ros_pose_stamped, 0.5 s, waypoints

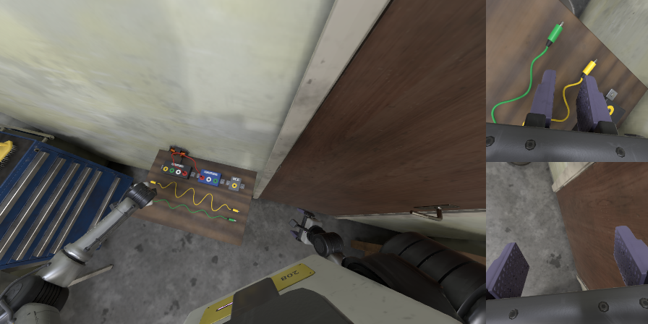R 116 -249 83, 48 9 -87, 72 -61 33, 94. L 481 355 107, 32 35 -88, 95 -14 29, 26. Base. Camera 210 -20 856, 32 -12 -94, -36 -93 0
right_pose: {position: {x: 0.1155, y: -0.2494, z: 0.0829}, orientation: {x: 0.864, y: 0.438, z: 0.241, w: 0.068}}
right_gripper: {position: 0.0940}
left_pose: {position: {x: 0.4805, y: 0.3548, z: 0.1066}, orientation: {x: -0.714, y: -0.657, z: -0.242, w: 0.022}}
left_gripper: {position: 0.0260}
base: {forward: 0.0000, left: 0.0000, turn_left: 0.000}

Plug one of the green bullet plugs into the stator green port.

right_pose: {position: {x: 0.1156, y: -0.2495, z: 0.0829}, orientation: {x: 0.864, y: 0.438, z: 0.241, w: 0.068}}
left_pose: {position: {x: 0.4835, y: 0.4086, z: 0.1003}, orientation: {x: -0.804, y: -0.463, z: -0.350, w: 0.131}}
base: {forward: -0.0001, left: 0.0000, turn_left: 0.000}
